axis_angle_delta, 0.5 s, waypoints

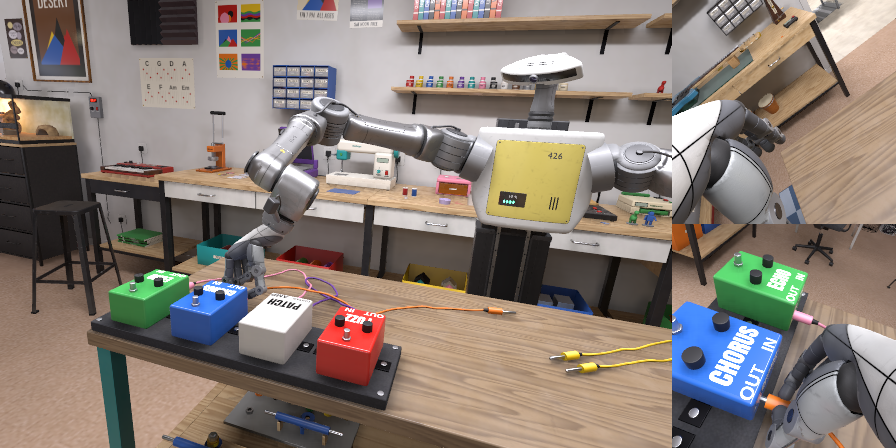R 693 -556 40, 34 20 -92, -3 -97 -23, 0, tips 18 39 122, 19 61 124, 7 49 67, -11 46 60. L 558 377 288, 0 0 -100, -100 0 0, 104, tips 9 10 133, 25 -112 135, 6 -113 135, -11 -113 131. Base. Camera 1286 -189 382, -92 -30 -26, -32 95 5

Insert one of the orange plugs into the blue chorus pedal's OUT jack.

right position: 1.3 0.0 0.1; rotation: 0.15 -0.95 0.28 0.2; thumb: 0.4 3.0 -1.6; index: 0.7 -2.8 -2.0; middle: 0.0 0.0 -0.1; ring: 0.0 0.0 0.0
left position: 0.1 0.0 0.0; rotation: -0.74 0.67 0.02 0.1
base: 0.0 0.0 0.0
